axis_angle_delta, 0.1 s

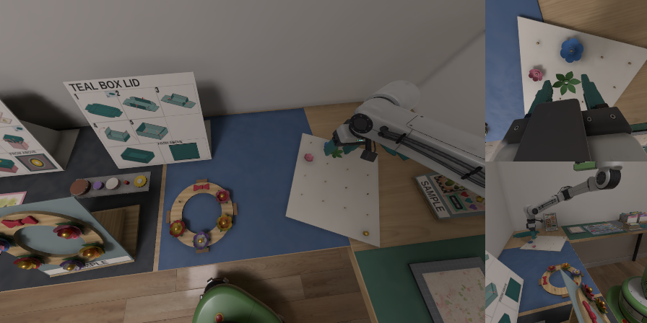R 887 62 77, 1 0 -100, 55 -84 1, 58. Base. Head 29 66. Camera 495 224 575, 36 20 -91, 48 -88 0

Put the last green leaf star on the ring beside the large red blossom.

position: -3.9 3.8 0.1; rotation: 0.61 0.37 0.69 0.7; gripper: 5.8
base: 0.0 0.0 0.0
